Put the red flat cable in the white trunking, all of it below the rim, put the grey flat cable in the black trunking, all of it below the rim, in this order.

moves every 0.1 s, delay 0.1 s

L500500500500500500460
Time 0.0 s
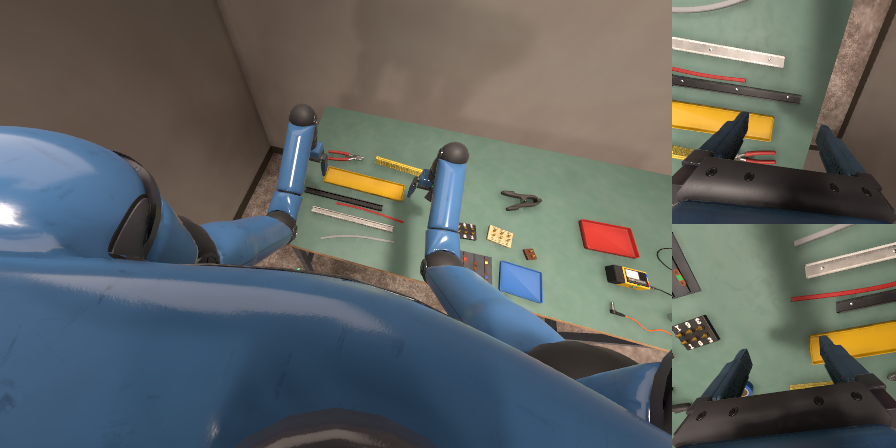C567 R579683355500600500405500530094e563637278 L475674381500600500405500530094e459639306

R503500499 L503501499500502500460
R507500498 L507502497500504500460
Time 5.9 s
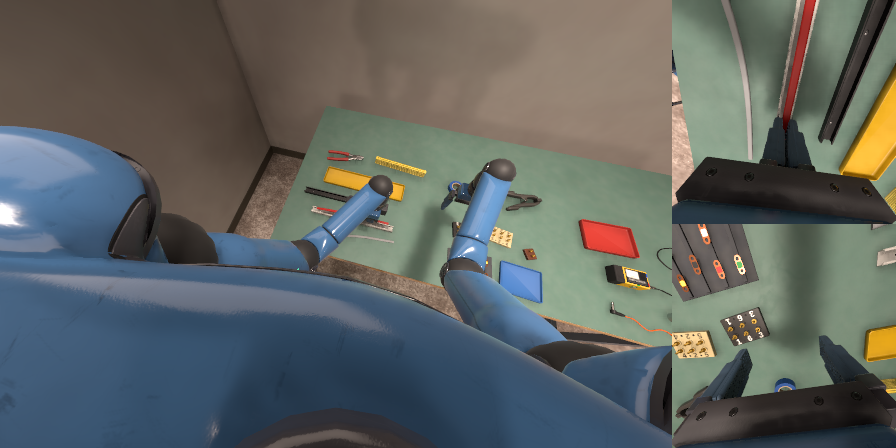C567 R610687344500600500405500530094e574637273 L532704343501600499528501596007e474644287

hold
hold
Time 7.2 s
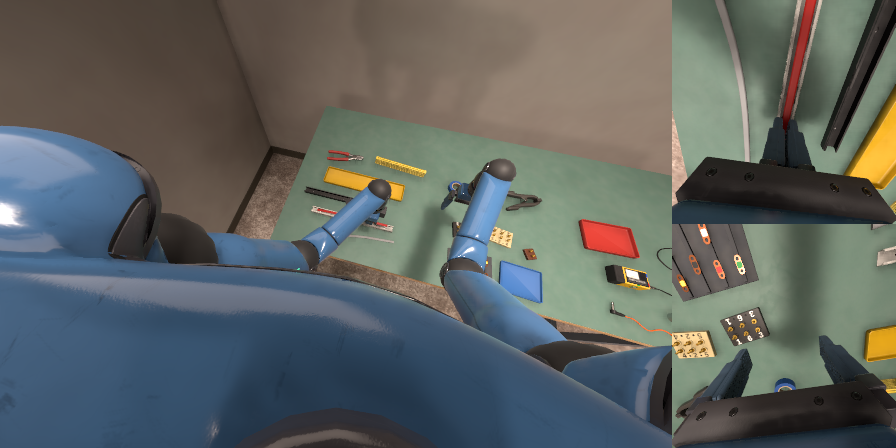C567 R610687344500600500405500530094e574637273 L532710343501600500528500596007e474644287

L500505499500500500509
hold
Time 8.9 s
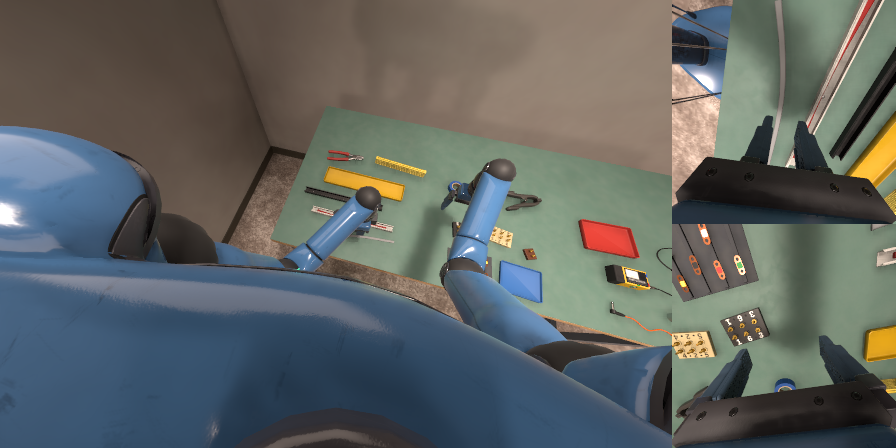C567 R610687344500600500405500530094e574637273 L521700330500600501513499599032e463648276

hold
L500501500
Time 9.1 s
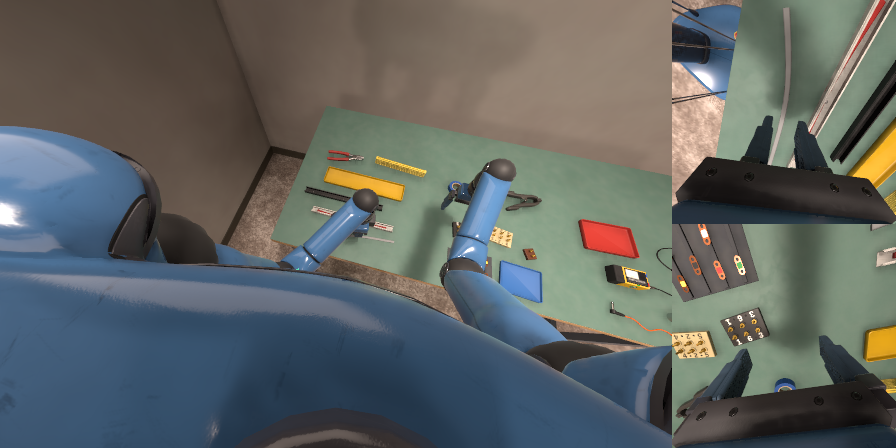C567 R610687344500600500405500530094e574637273 L519700329501600501511499599032e461649274

hold
hold
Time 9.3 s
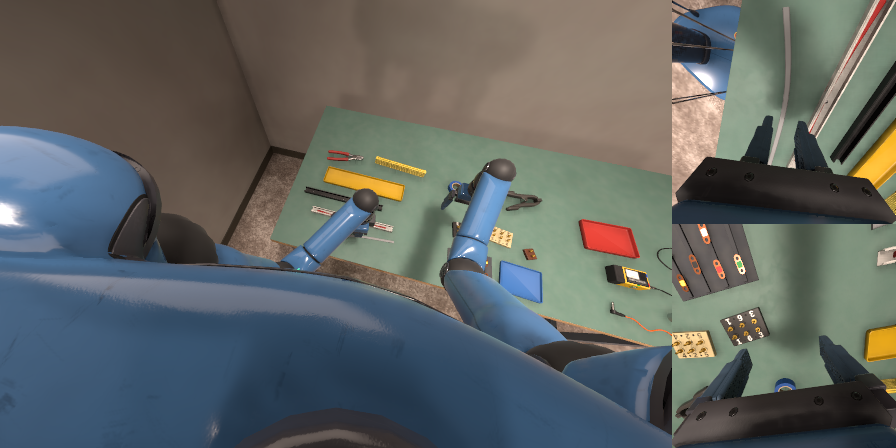C567 R610687344500600500405500530094e574637273 L519700329500600501511499599032e461649274

hold
L500507499
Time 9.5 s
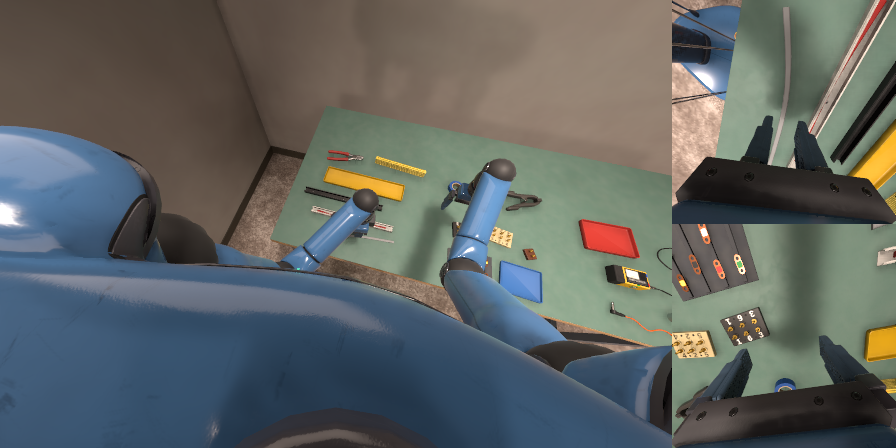C567 R610687344500600500405500530094e574637273 L519700329500600501511499599032e461649274

L500516500499499500500
L501527500
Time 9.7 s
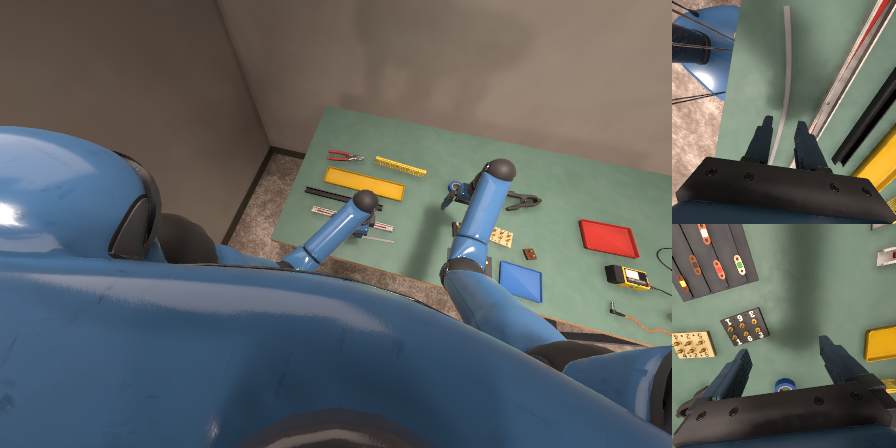C567 R610687344500600500405500530094e574637273 L519703329500600500511500599032e461649274

L501534500
L500528500
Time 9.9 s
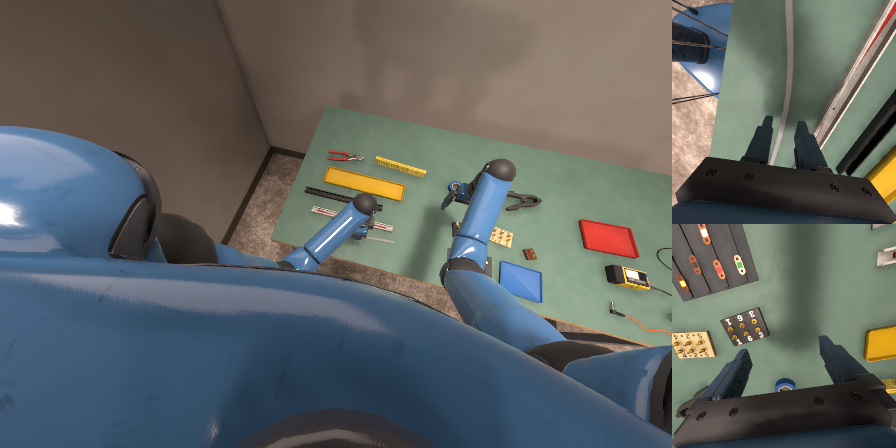C567 R610687344500600500405500530094e574637273 L519709329500600499510501599032e461649274

L500517500501500500468
L500508500
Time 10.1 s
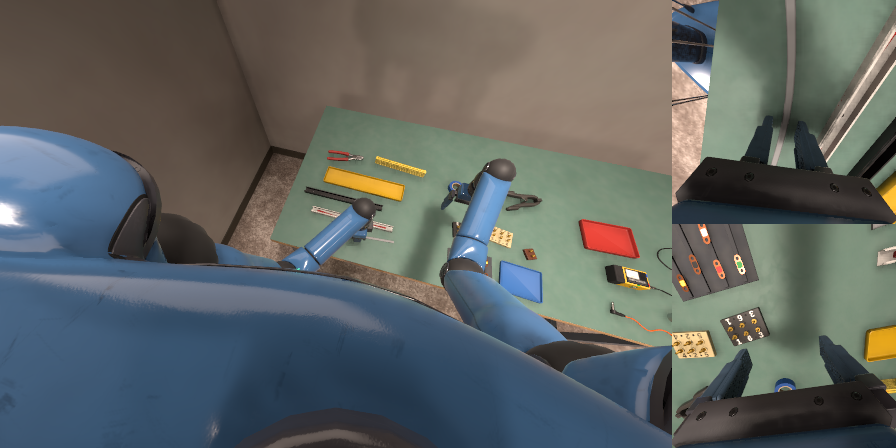C567 R610687344500600500405500530094e574637273 L519715329500600500510500599032e461649274

hold
L500500500
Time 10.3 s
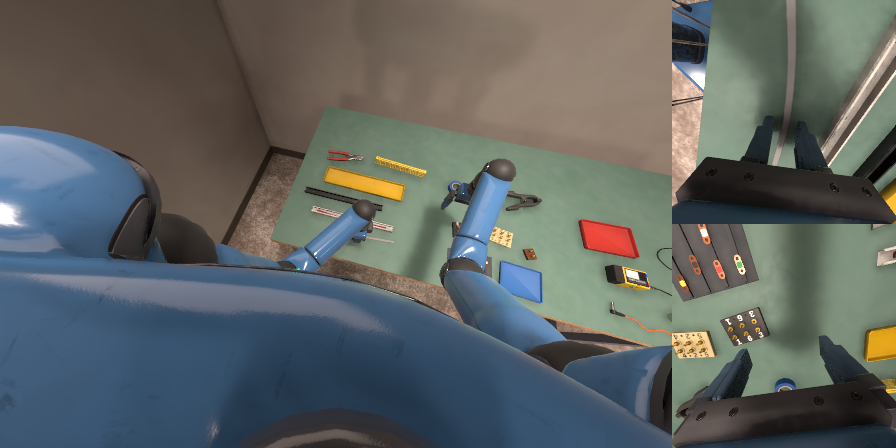C567 R610687344500600500405500530094e574637273 L520716329500600500510500599032e461649275

hold
hold
